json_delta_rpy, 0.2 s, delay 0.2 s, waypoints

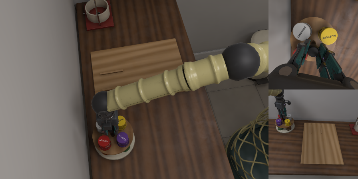R 915 -304 149, 0 0 -100, -93 38 0, 29. Base. Camera 974 216 1341, -16 -47 -87, -91 41 -5

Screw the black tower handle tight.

{"arm": {"position": {"x": 0.2, "y": -0.2, "z": 0.1}, "rotation": {"roll": -0.5, "pitch": 0.1, "yaw": -27.0}, "grip": 0.13}, "base": {"forward": 0.6, "left": 0.1, "turn_left": 0.0}}
